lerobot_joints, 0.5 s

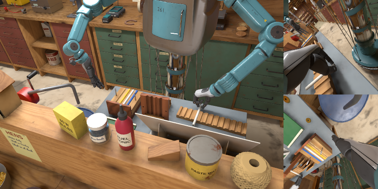R joints 76 28 -111 47 137 -74 79, 475 -159 173, -35 89 -29, -6 -33 -94, 30, tips 55 104 74, 27 144 97, 4 153 102. L joints 1 60 -40 96 94 -43 -80, 263 297 27, 0 -1 -100, -18 98 0, 2, tips 15 -35 125, 16 -59 125, 7 -44 74. Torso joints 504. Base. Camera 1099 591 835, -59 -49 -64, -59 80 -6
{"right_j1.pos": 76.5, "right_j2.pos": 27.8, "right_j3.pos": -110.8, "right_j4.pos": 47.3, "right_j5.pos": 137.0, "right_j6.pos": -73.8, "right_j7.pos": 79.0, "right_grip.pos": 31, "right_thumb_x.pos": 55.3, "right_thumb_y.pos": 103.8, "right_thumb_z.pos": 74.1, "right_index_x.pos": 26.8, "right_index_y.pos": 143.8, "right_index_z.pos": 96.7, "right_middle_x.pos": 4.2, "right_middle_y.pos": 153.2, "right_middle_z.pos": 102.2, "left_j1.pos": 0.6, "left_j2.pos": 60.5, "left_j3.pos": -40.1, "left_j4.pos": 96.2, "left_j5.pos": 94.1, "left_j6.pos": -42.9, "left_j7.pos": -79.9, "left_grip.pos": 2, "left_thumb_x.pos": 15.2, "left_thumb_y.pos": -35.0, "left_thumb_z.pos": 124.5, "left_index_x.pos": 15.7, "left_index_y.pos": -59.4, "left_index_z.pos": 125.4, "left_middle_x.pos": 6.5, "left_middle_y.pos": -43.7, "left_middle_z.pos": 73.7, "t1.pos": 504.1, "forward.pos": 0.0, "left.pos": 0.0, "turn_left.pos": 0.0}

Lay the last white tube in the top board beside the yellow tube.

{"right_j1.pos": 76.4, "right_j2.pos": 27.8, "right_j3.pos": -110.8, "right_j4.pos": 47.3, "right_j5.pos": 137.0, "right_j6.pos": -73.9, "right_j7.pos": 78.9, "right_grip.pos": 31, "right_thumb_x.pos": 55.3, "right_thumb_y.pos": 103.8, "right_thumb_z.pos": 74.0, "right_index_x.pos": 26.7, "right_index_y.pos": 143.7, "right_index_z.pos": 96.8, "right_middle_x.pos": 4.0, "right_middle_y.pos": 152.9, "right_middle_z.pos": 102.6, "left_j1.pos": 0.6, "left_j2.pos": 63.8, "left_j3.pos": -40.1, "left_j4.pos": 104.0, "left_j5.pos": 90.5, "left_j6.pos": -42.2, "left_j7.pos": -71.5, "left_grip.pos": 0, "left_thumb_x.pos": 15.5, "left_thumb_y.pos": -47.4, "left_thumb_z.pos": 121.0, "left_index_x.pos": 17.3, "left_index_y.pos": -47.3, "left_index_z.pos": 122.0, "left_middle_x.pos": 6.5, "left_middle_y.pos": -43.8, "left_middle_z.pos": 68.6, "t1.pos": 504.1, "forward.pos": -0.1, "left.pos": 0.0, "turn_left.pos": 0.0}
